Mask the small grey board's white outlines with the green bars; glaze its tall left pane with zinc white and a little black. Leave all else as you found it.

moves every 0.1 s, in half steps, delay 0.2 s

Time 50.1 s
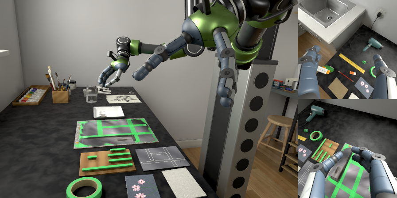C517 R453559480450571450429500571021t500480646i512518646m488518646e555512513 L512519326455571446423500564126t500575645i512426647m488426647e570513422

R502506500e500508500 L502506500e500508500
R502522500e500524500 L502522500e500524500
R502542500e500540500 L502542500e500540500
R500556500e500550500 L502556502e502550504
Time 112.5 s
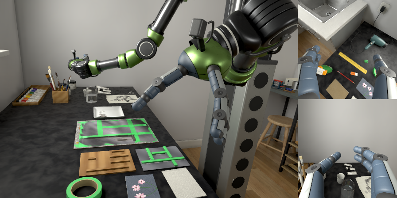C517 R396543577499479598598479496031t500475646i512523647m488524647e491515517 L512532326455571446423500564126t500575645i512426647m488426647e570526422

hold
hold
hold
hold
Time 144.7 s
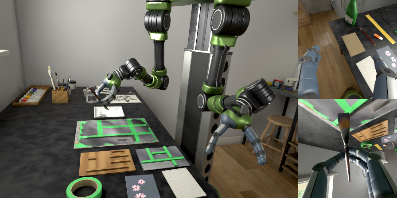C517 R445578487465568435593515465006t500487645i512510646m488510646e522575585 L568583385482571432403500525126t500575645i512426647m488426647e579577496

R380458612567514548500
R378458611572516544500
R379462609575518539500
R378464608581520533500
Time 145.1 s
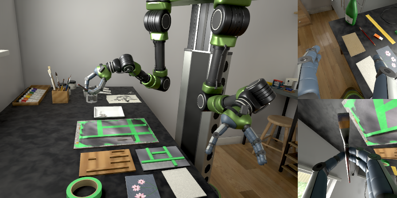C517 R424572505443574464582550472006t500487645i512510646m488510646e522577579 L568583385482571432403500525126t500575645i512426647m488426647e579577496

R378468608583522525500t500516492i500486494
R379470606586524520500
R383474604586526513500
R385480601587526507500
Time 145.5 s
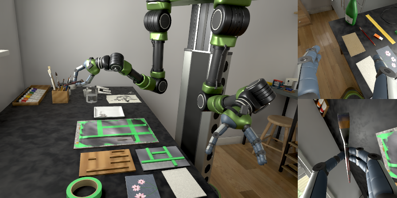C517 R404567523430571505570571492006t500488645i512511646m488511646e515578569 L568583385482571432403500525126t500575645i512426647m488426647e579577496

R387484597587526499500
R389488594587526492500
R392490593586524487500
R394494590586524482500
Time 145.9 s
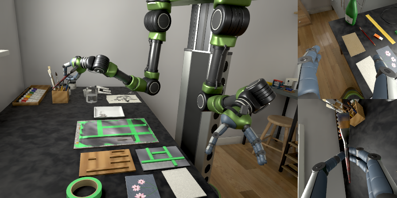C517 R385564541433557547570569517006t500488645i512511646m488511646e502578560 L568583385482571432403500525126t500575645i512426647m488426647e579577496

R396498589585522477500
R398502586583520471500
R401508585580520465500
R405510583580518462500
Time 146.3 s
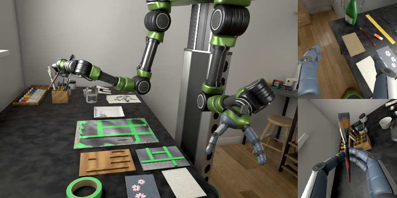C517 R368563556447533578581547536006t500488645i512511646m488511646e488575555 L568583385482571432403500525126t500575645i512426647m488426647e579577496

R406514581576516460500
R410516578573514458500
R419516570564512457500
R432514562555510461500
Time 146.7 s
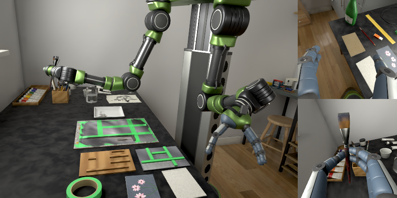C517 R353564570460505592591510539006t500488645i512511646m488511646e473569553 L568583385482571432403500525126t500575645i512426647m488426647e579577496

R449510549543506468500
R463508538531504477500
R479504522518502485500
hold
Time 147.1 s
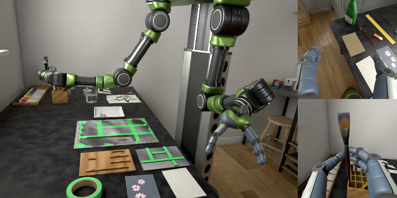C517 R343566579464487592592481533006t500488645i512511646m488511646e463565554 L568583385482571432403500525126t500575645i512426647m488426647e579577496

hold
hold
hold
hold
hold
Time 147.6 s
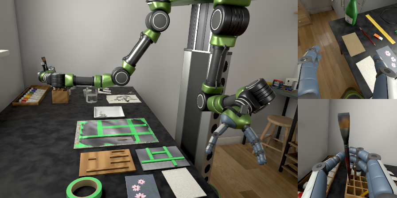C517 R342566580464485592592477532006t500488645i512511646m488511646e462564554 L568583385482571432403500525126t500575645i512426647m488426647e579577497

R503496499
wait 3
R503508502
R503520502
R505534503
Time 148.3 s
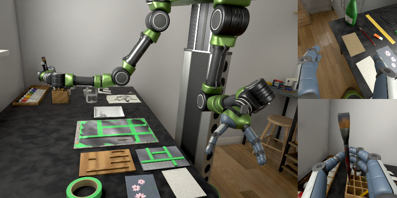C517 R342566580464485592592477532006t500488645i512511646m488511646e462564554 L568583385482571432403500525126t500575645i512426647m488426647e579577497

R506542506500498500500
R506550509
R508556510
R506560509
